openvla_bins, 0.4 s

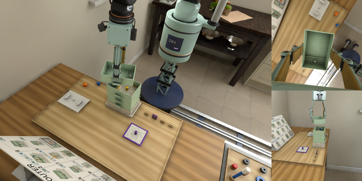R -78 -97 766, -11 68 73, 11 -72 69, 104. Base. Camera 784, 9 -67 -73

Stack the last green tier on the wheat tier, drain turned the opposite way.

142 143 153 122 173 176 140 128 128 128
